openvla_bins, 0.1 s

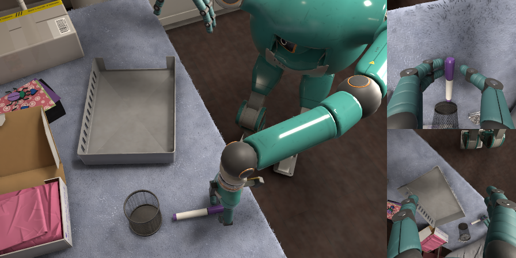R -24 -282 945, 1 55 84, 92 32 -21, 126, tips 0 -75 146, 12 74 147, -12 74 147. L 66 198 933, -10 59 80, 18 81 -56, 30, tips 0 25 145, 12 -23 146, -12 -23 146. Camera 910, 0 -55 -84

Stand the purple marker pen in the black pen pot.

128 128 128 128 128 128 255 128 128 128 128 128 128 128 128 128 128 129 129 128 128 128 62 128 128 128 128 128 128 128 128 128
